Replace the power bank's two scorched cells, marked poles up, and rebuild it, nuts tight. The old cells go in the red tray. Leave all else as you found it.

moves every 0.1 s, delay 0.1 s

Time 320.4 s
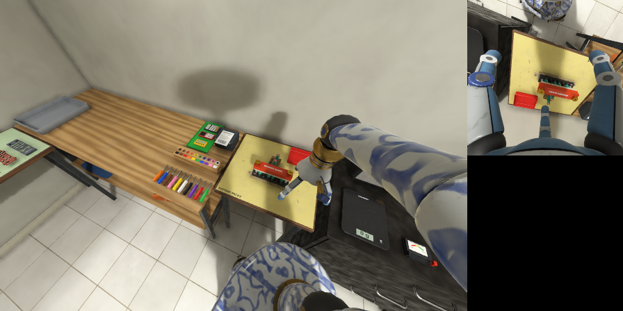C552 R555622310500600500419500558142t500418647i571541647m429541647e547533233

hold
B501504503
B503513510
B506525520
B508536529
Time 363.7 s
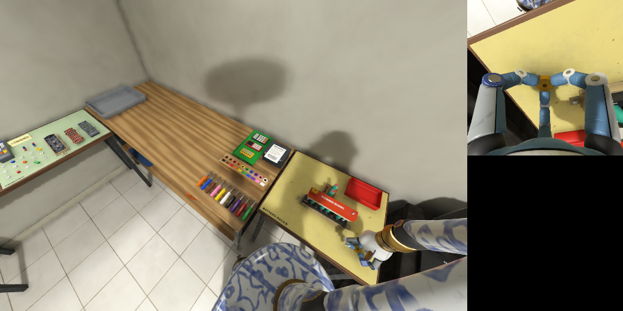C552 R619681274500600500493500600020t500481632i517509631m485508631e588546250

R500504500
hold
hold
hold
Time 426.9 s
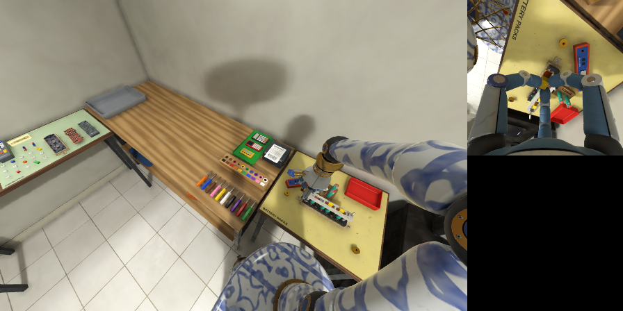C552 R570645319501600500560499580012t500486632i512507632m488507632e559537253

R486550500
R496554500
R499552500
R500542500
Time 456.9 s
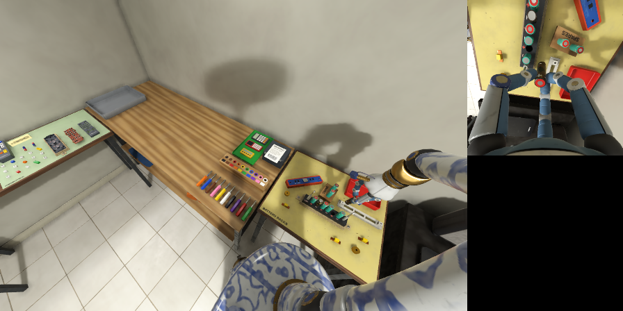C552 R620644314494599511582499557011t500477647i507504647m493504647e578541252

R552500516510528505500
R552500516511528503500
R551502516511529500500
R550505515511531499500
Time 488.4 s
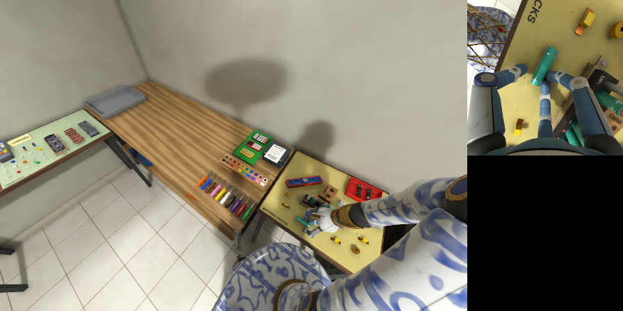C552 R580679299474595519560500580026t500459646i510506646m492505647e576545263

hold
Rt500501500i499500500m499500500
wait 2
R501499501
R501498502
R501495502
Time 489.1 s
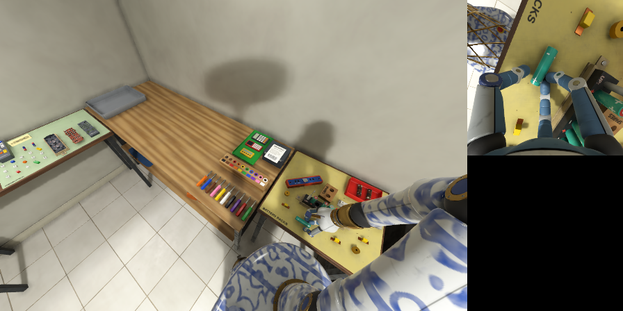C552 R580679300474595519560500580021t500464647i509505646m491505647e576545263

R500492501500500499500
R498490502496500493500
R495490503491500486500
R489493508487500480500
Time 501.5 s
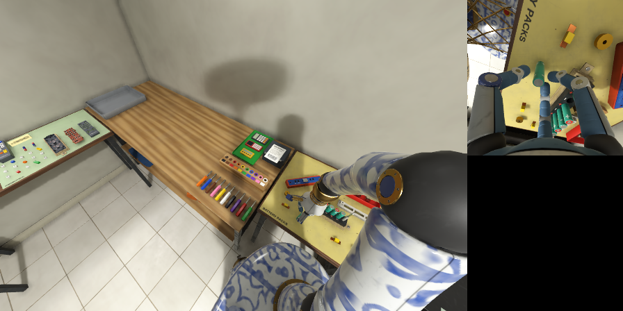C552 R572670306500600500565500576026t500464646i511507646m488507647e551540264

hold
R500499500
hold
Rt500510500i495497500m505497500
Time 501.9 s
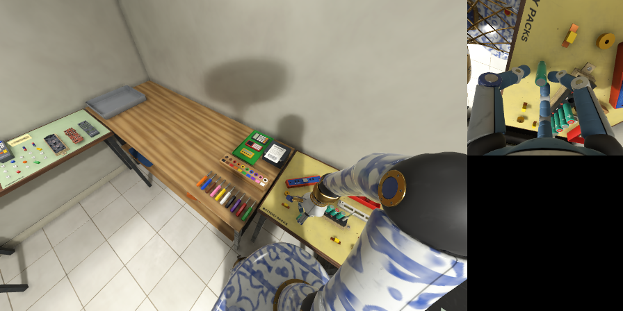C552 R572669305500600500565500576026t500464646i511507646m488507647e551540263

Rt500515500
hold
hold
Rt500507499m502499499
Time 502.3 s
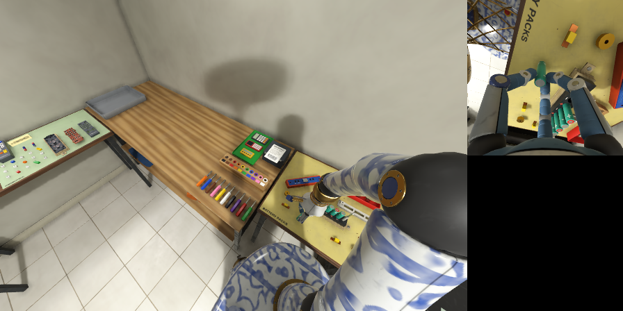C552 R572669305500600500565500576013t500476647i508505647m492505647e551540263

Rt500509499i497497499m503497499
Rt500511498i496495498m504496498
Rt500512497i495493497m505494497
R500501500t500512495i495491496m506492495
Rt500511493i494489494m506490494
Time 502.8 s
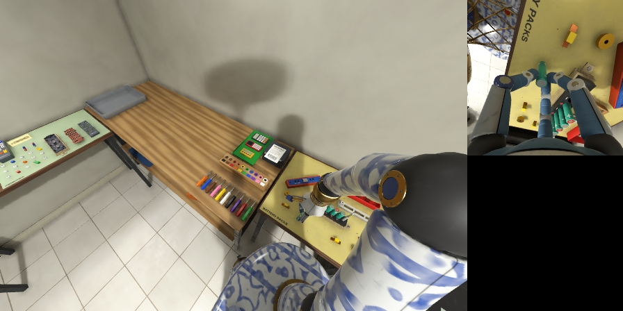C552 R572669305500600500565500576011t500479648i508506648m492506648e551539263

hold
hold
hold
R500497500
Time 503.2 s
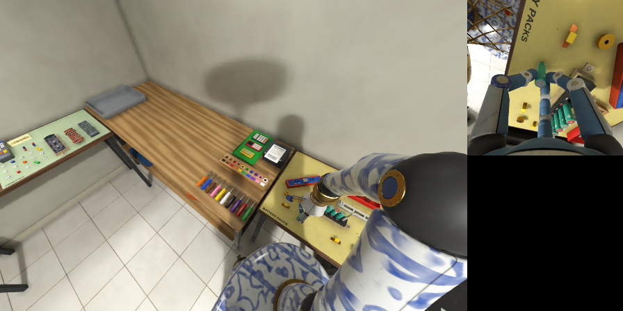C552 R572669305500600500565500576011t500477647i508504647m492504647e551540264

R500494500500499499500
R500487500
R500479500500499500500
R501468500500498500500
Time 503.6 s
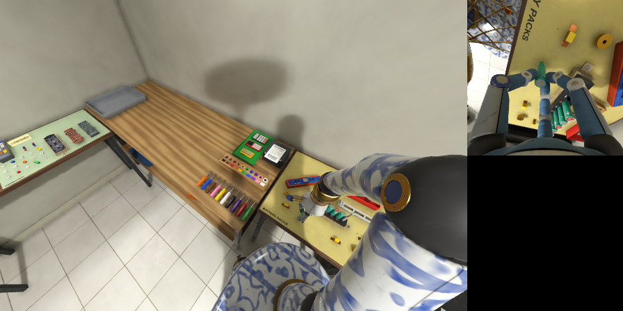C552 R572668305500600500565500576011t500477647i508504647m492504647e551539261

R503461501
R513463504499497500500
R524471506499497500500
R530484508499497500500
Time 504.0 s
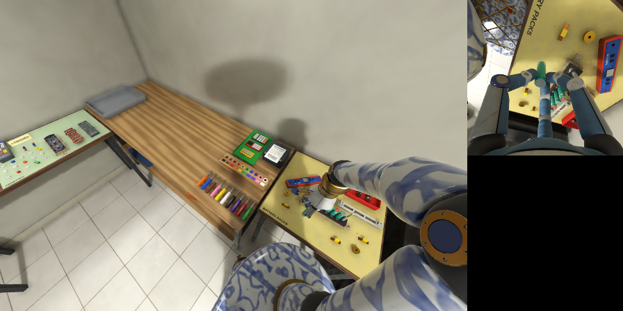C552 R574652305500600500562500578011t500477647i508504647m492504647e551535250

R528494507500498500500
R521499505500499500500
R513500503
hold
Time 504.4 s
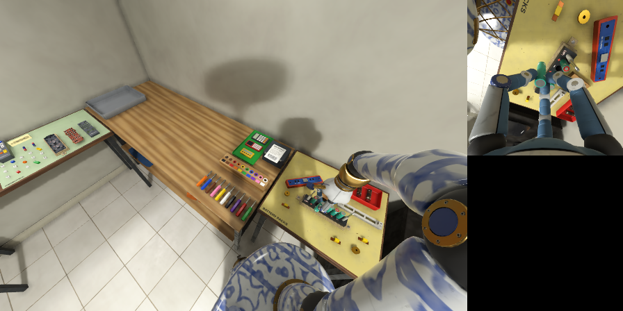C552 R585648308500600500560500580011t500477647i508504647m492504647e553536252

R501500501
hold
hold
R500500500
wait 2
R502503504502500498500
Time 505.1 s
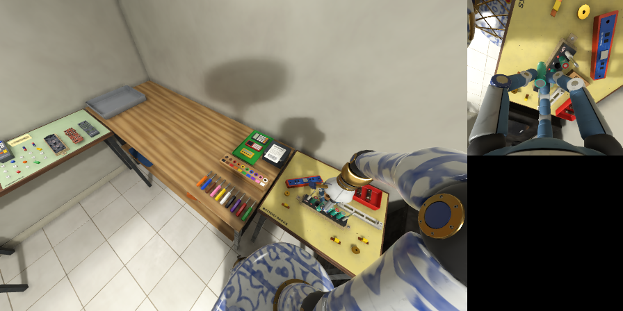C552 R586648309500600500560500580011t500477647i508504647m492504647e553536254

R505506508505500496500
R509511513508500493500
R511514515510500491500
R509517513511500491500
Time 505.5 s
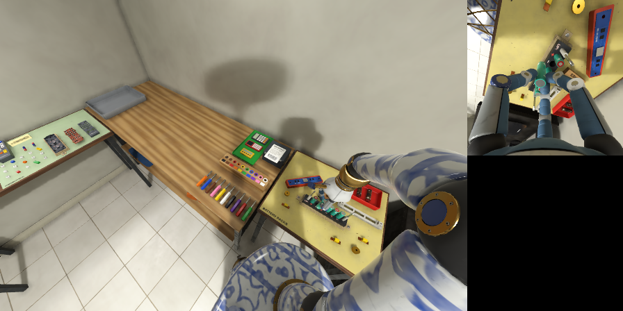C552 R588650311504600504560494580011t500477647i508504647m492504647e553536255

R505518508510500492500
R502515502508500493500
R500511499506500495500
R499508499
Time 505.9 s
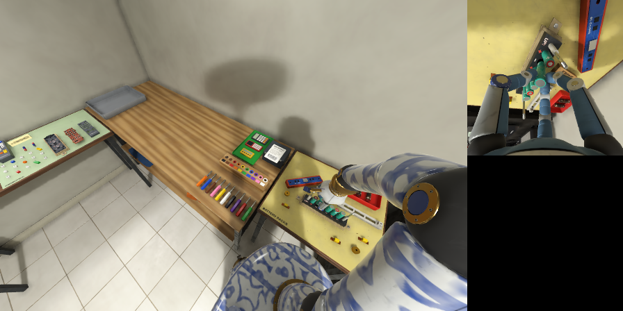C552 R591658316517597519558474578011t500477647i508504647m492504647e552537257

R499506499
R499504499
R499501498
R499500498
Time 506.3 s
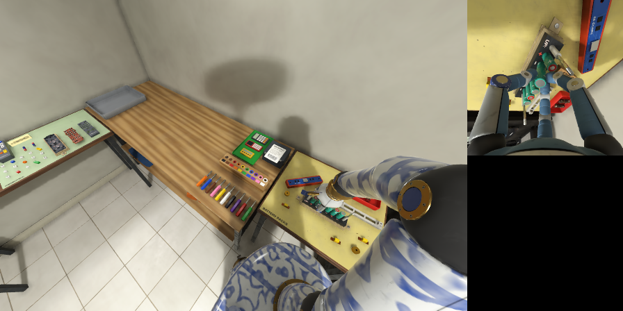C552 R591661316519596522557471577011t500477647i508504647m492504647e552538258

R499500498
R501501501496500503500
R502501503493500506500
R502501504
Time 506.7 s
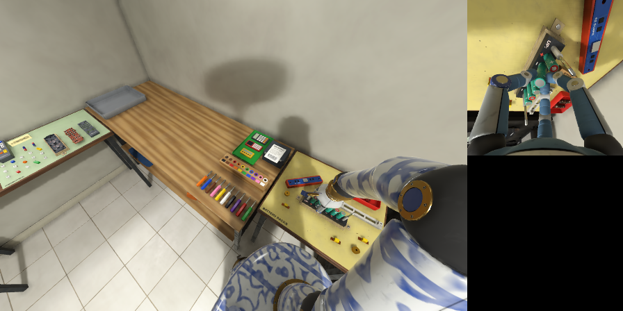C552 R591661315519596522557472577011t500477647i508504647m492504646e553538259

R501501501498500502500
R500500500
hold
hold
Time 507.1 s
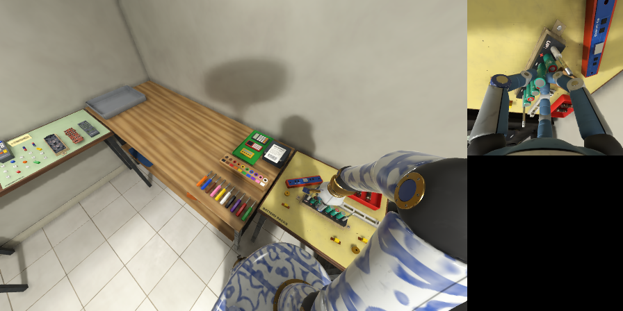C552 R591662316513598516559479578011t500477647i508504647m493504646e554539261

R502500501497500502500
R503501503493500505500
R504502506491500506500
R504503506492500506500
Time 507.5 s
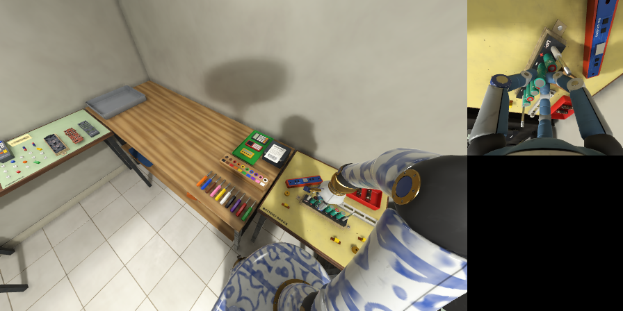C552 R592662317510599511559485579011t500477647i508504647m492504646e555540264

R504505505492500506500
R504507504493500506500
R502508503
R501508501498500502500
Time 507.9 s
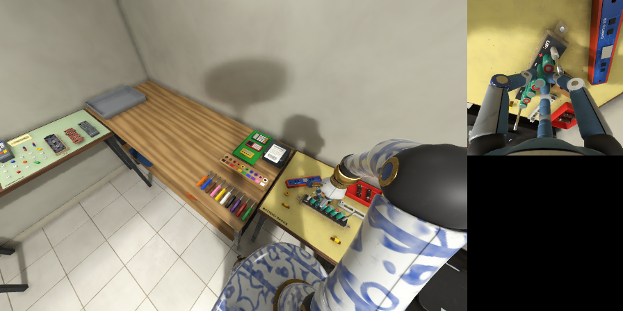C552 R593664319502600500560499580011t500477647i508504647m492504646e559544271

R501506500
R501504500
R500502500
hold
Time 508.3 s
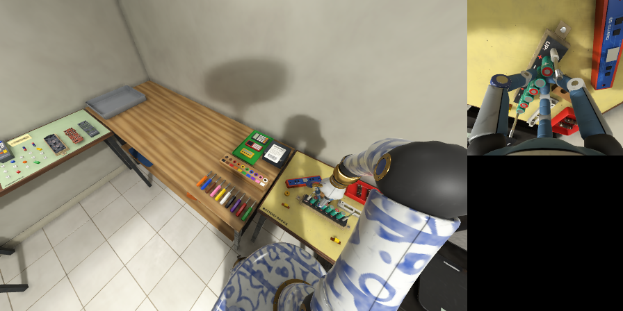C552 R593667319500600498560502580011t500477647i508504647m492504646e560546274

hold
hold
Rt500481499i499500500m501500500
Rt500480498i499500500m501500500
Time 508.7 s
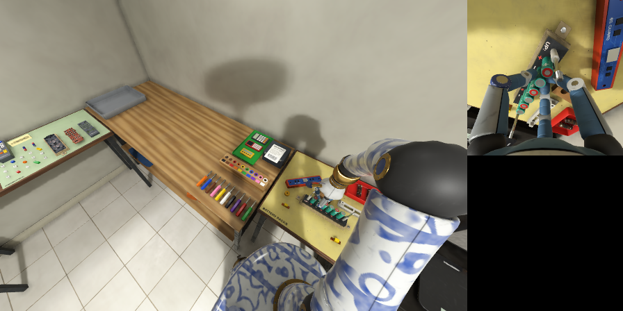C552 R593667319500600498560502580011t500477647i508504647m492504646e560546274

Rt500481497i500501500m500501500
Rt500492500
Rt500503501i499500499m501500499
Rt500507502
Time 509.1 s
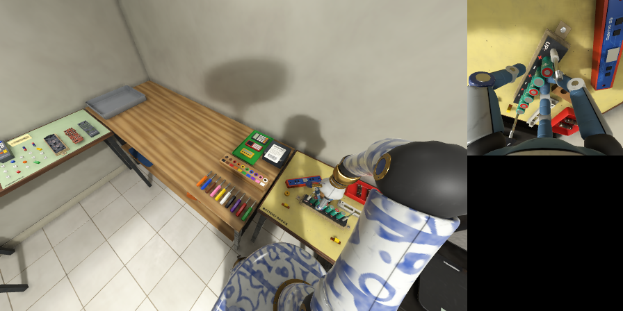C552 R593667319500600498560502580025t500456644i508504647m492504647e560546274

hold
Ri499499500m501499500
Rt500502500i499498500m501498500
hold
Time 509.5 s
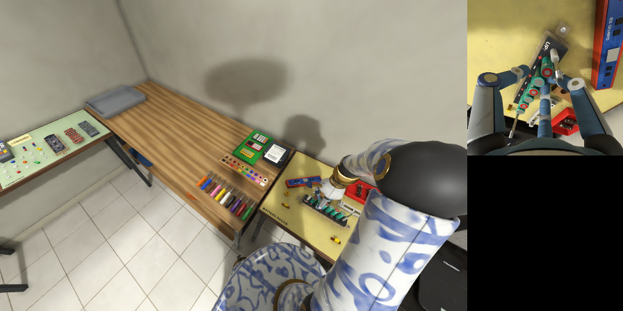C552 R593667319500600498560502580020t500463646i508504647m492505646e560546274

Ri498497500m501498500
Ri498498499
Ri499499499
R501499500i500500499m500500499
R501498501t500499500i501501500m500501500
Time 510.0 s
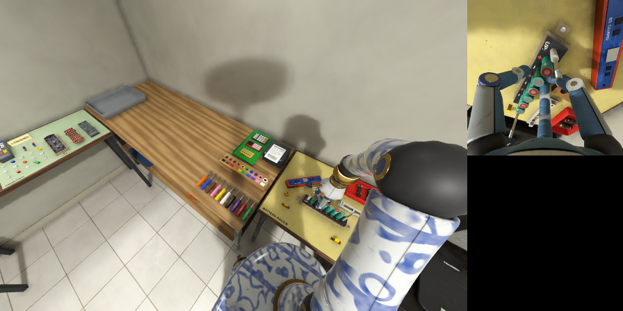C552 R593667319500600498560502580019t500464646i508503647m492503647e560546274

R501495501t500498500i502501500m499501500
R501491501t500494500i503502497m497502497e494497498
R500487500t500486500i510506492m490506492e493496495
R500482500t500481501i518511490m482511490
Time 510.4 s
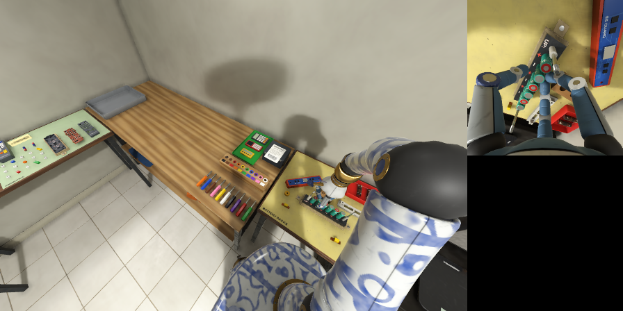C552 R594664320500600498560502580024t500460646i509504645m491505645e560546273

R506476499t500486501i520512494m479512494
R514473497t500494500i517511500m483510500
R528480494t500500499i510506502
R542490491500500500500t500503499i504503501
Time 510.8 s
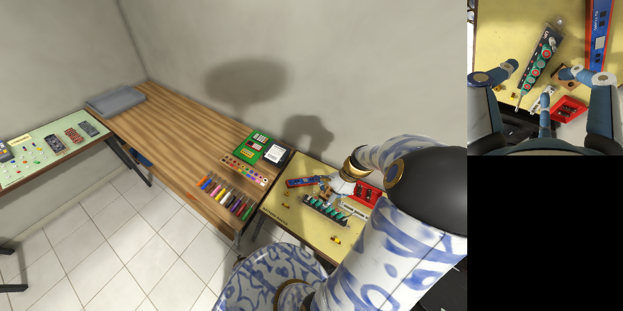C552 R598654319500600498560501580067t500444647i530517638m471517638e559543269

R550497490t500504500m498501500
R551499490t500504500
R550501490501500499500t500504500
R550503490502500499500t500504500
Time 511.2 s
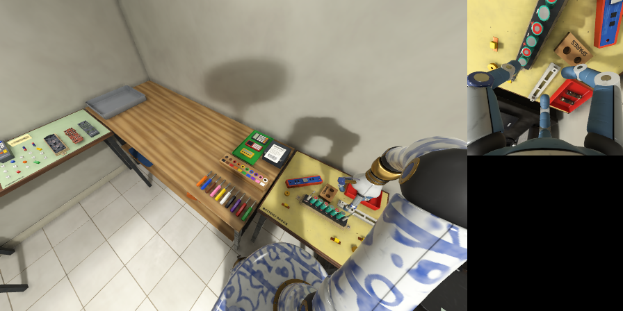C552 R618653315500600498559502580068t500449647i532519639m468518639e567545270

R547511490t500504500
R542521491t500505500
R532534493t500505500
R520542495t500505498
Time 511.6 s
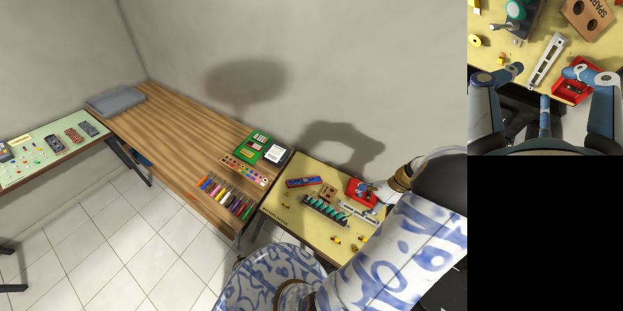C552 R635657312500600500559500580065t500453647i532519639m468518639e578552273

R509540498t500504496
R502533500t500504495
R500523500t500504495
R500515500t500504496
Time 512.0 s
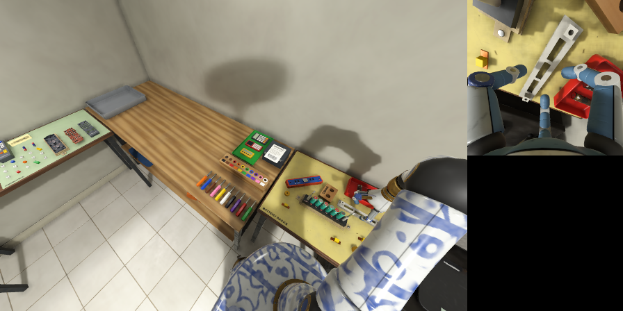C552 R641675311500600500560500580060t500460642i532519639m468518639e586560278

hold
R499501500
hold
R500500500
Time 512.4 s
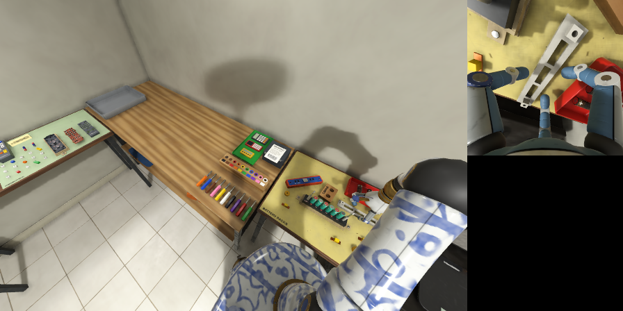C552 R641677311500600500560500580058t500463639i532519639m468518639e588562279

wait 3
R501504502
R503509504500501500500
R503510503
R501508500
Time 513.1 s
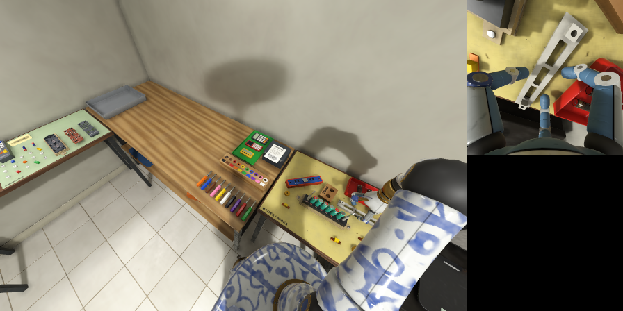C552 R641679311500600500560500580058t500463639i532519639m468518639e588563280

R500504500
hold
hold
hold
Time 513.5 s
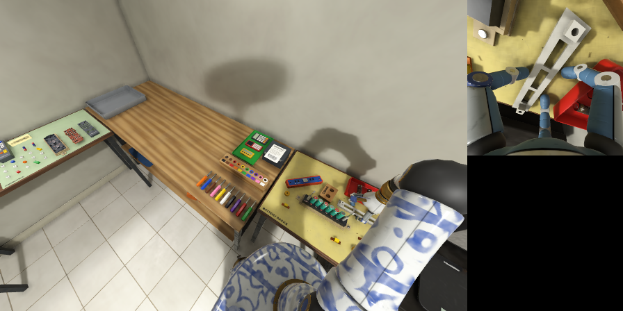C552 R641681312500600500560500580058t500463639i532519639m468518639e589564281

R500501499t500501499i498499497m503499497
R500503499t500507494i493496494m507496494
R500504500t500509496i499500500m501500500
R500504500t500502500i497498500m503498500
R500503500t500502500i494496498m506496498
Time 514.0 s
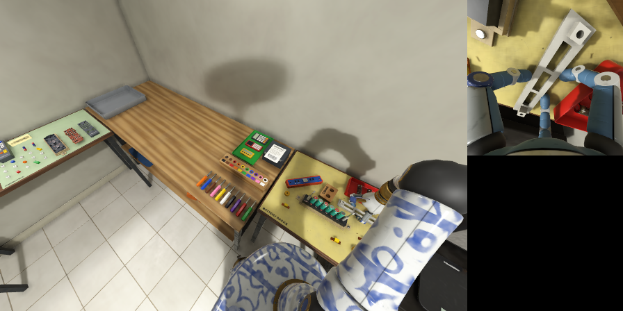C552 R642683312500600500560500580049t500469635i528517636m471517636e590565281

Rt500504499i490494496m510493495
Ri492495496m508495496
Rt500508496i492494493m509494493
Rt500510494m506494495
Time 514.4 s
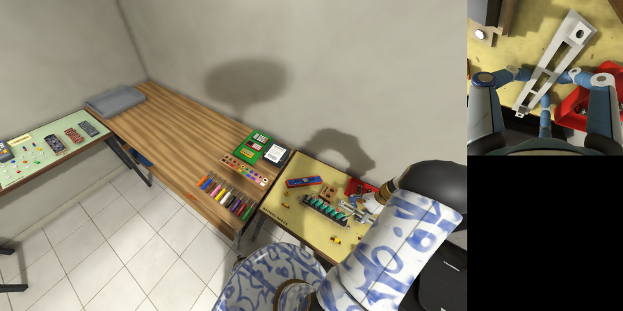C552 R642683312500600500560500580040t500468635i522515633m478514633e590565281

Ri496494496
Ri496494497m505494496
hold
R500499500
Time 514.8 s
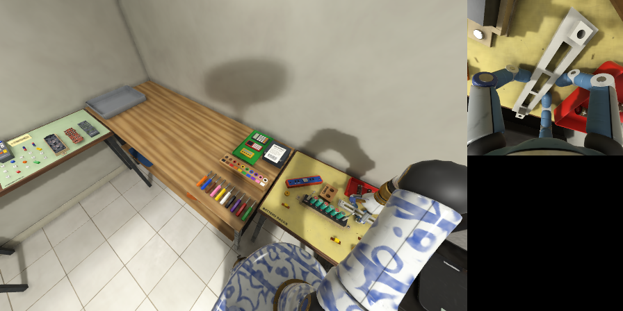C552 R642683312500600500560500580037t500469633i519515631m481515631e590565281

R500495500
R500491500
R499482500
R499473500500499501500m502494498
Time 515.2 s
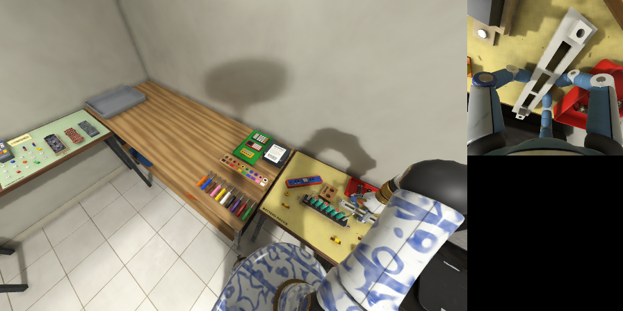C552 R641681312500600500560500580036t500469633i519515631m482515630e589564281

R499462500
R498454500
R489452503e477478490
R478456506
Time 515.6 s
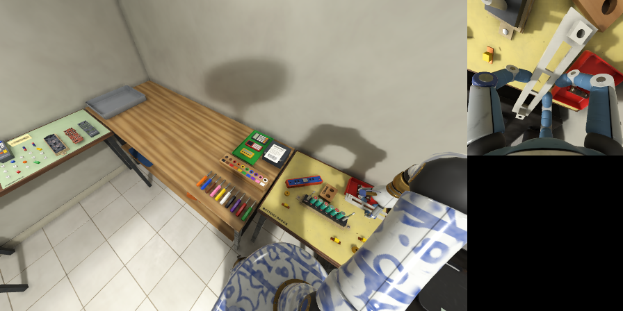C552 R640664312500600500559500580036t500469633i519515631m482515631e585557276

R464468509
R455480510
R451491513
R451497513
